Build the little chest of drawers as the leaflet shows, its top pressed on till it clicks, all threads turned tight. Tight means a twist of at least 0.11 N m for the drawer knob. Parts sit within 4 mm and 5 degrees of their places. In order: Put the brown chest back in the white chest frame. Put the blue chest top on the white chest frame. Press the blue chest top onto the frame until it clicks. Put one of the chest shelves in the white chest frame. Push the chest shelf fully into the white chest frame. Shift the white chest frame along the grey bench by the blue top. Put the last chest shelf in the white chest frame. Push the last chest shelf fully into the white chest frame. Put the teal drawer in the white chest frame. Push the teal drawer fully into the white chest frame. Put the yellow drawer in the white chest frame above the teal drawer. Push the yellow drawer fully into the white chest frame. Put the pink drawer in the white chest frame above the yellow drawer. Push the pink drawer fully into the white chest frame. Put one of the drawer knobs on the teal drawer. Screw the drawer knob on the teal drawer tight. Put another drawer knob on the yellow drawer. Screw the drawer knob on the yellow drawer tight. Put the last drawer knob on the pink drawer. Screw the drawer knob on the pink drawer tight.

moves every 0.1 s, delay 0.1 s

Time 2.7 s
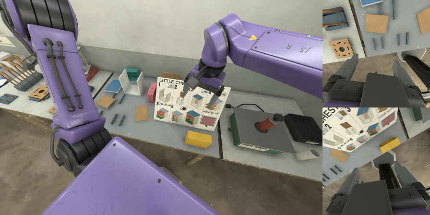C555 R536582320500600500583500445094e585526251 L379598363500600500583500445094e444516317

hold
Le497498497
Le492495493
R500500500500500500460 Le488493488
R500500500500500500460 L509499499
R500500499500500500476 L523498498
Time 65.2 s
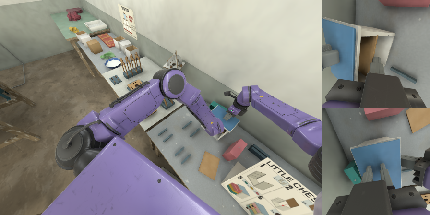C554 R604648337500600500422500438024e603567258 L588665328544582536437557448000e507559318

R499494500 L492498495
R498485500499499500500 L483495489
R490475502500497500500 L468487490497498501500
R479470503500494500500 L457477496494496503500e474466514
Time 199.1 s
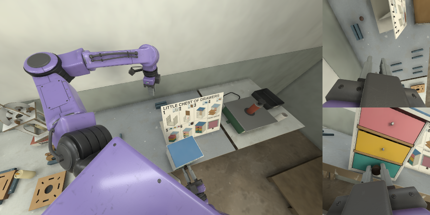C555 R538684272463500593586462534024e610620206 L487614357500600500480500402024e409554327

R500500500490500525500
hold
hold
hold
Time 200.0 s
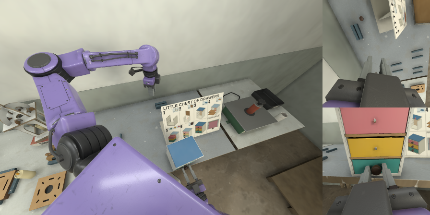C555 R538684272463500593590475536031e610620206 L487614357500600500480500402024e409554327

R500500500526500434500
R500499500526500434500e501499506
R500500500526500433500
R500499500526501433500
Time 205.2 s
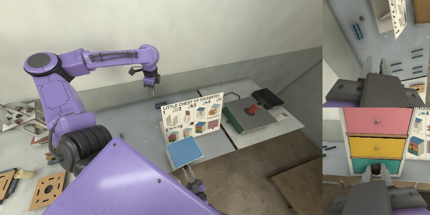C555 R538684272463500593592485536025e610620205 L487614357500600500480500402024e409554327

hold
hold
hold
hold
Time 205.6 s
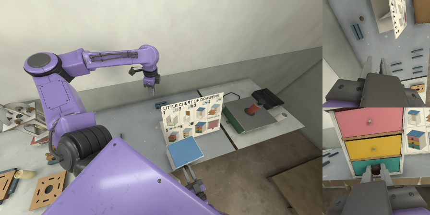C555 R538684272463500593593493537024e610620206 L487614357500600500480500402024e409554327

R500500500500500501510
R500500500500500501508
hold
hold
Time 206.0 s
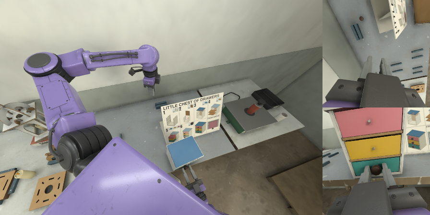C555 R538684272463500593593494536032e610620206 L487614357500600500480500402024e409554327

Re501499505
Re502497514
Re501496523
Re500495528
R503500492e502494520
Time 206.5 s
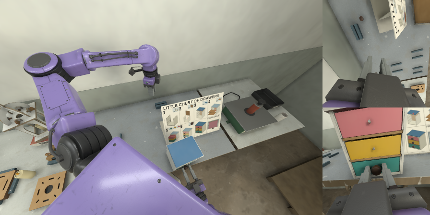C555 R537684272463499593593494537032e610619210 L487614358500600500480500402024e409554327

R508500479e505494504
R516496463
R524490452
R530480445500500500500
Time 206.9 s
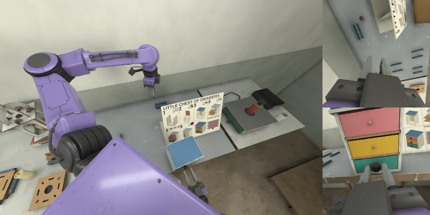C555 R540683267463500593593494537032e611617212 L487614357500600500480500402024e409554326

R534471443e525463462
R537463443500500499500e525454459
R539459445500500497500e523446458
R537460451499500496500e519444460
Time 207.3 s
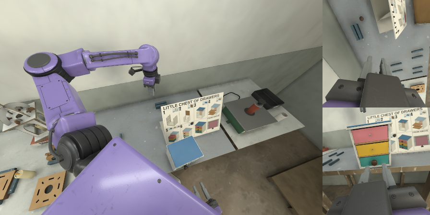C555 R550676249463501593593494537032e619607201 L487614358500600500480500402024e409554327

R533465460499499494500e513446464
R528470468498499493500e508448467
R525473473498499491500e503449467
R523474476497499489500e504451485
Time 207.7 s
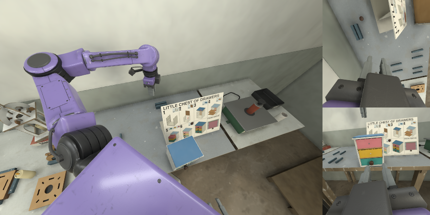C555 R562664234463505593592489538032e624588188 L487614358500600500479500402024e409554327

R522474479496499487500
R523475480495498486500
R527473480494498483500
R536465478493496478500
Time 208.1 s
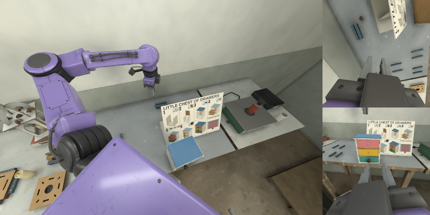C554 R570655227463515592589478540032e626572189 L487614358500600500480500402024e409554327

R544456477491495473500
R550448480490493470500e479421565
R552445487489491469500e465419565
R552443496489489470500e451421564
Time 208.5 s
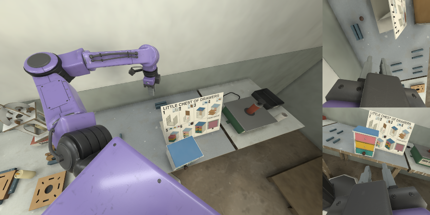C555 R582643219464534587578460548032e624551207 L487614358500600500480500402024e409554327

R551443505488488471500e438426560
R549444514488487472500e426435557
R544448521489487474500e422448551
R534458525490488478500e429464541
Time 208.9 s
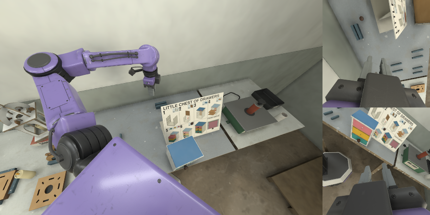C555 R599624219469557576555446564032e606526227 L487614357500600500480500402024e409554327

R524469523493490484500e445478529
R513483515496494491500
hold
hold
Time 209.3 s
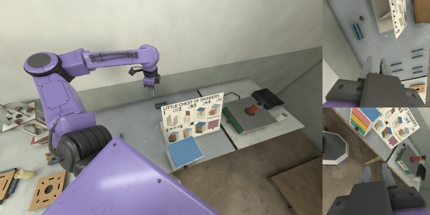C555 R609612226473570566534443575032e587517238 L487614357500600500480500402024e410554326

hold
hold
hold
B500500503
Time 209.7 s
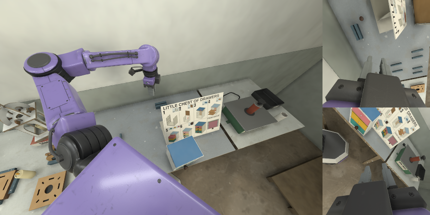C555 R609612227473570566534443575032e585516239 L487614358500600500479500402024e409554327

B501500509
B501500518
B502500528
R500499502 B502500537
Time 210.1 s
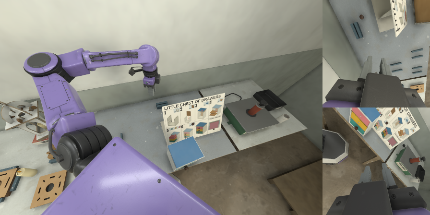C554 R609612227474570566534443575032e585516239 L487614358500600500480500402024e409554327

L498500500 B503500545
B503500553
L498500500 B503500560
B504500566
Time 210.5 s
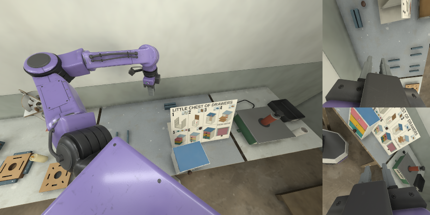C555 R609612227473570566534443575032e585516239 L487614357500600500480500402024e409554327

R499500500 B504500572
B505500577
B505500582
L499500500 B505500585
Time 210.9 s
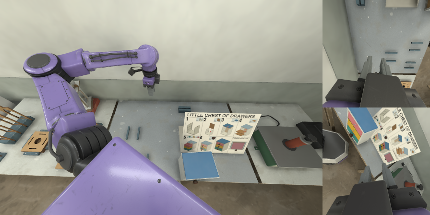C555 R609612227473570566534443575032e585516239 L487614357500600500480500402024e409555326

R500500501 B505500588
B505501590
B505501590
B505501590
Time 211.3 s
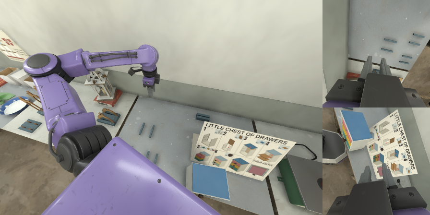C555 R609612227473570566534443575032e585516239 L487614357500600500480500402024e409555326

B505501588
B505501586
B505500583
B505500579
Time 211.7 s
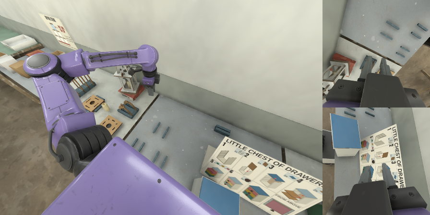C555 R609612227473570566534443575032e585516239 L487614357500600500480500402024e409555326

R500500499 B505500574
B504500568
B504500561
B503500554
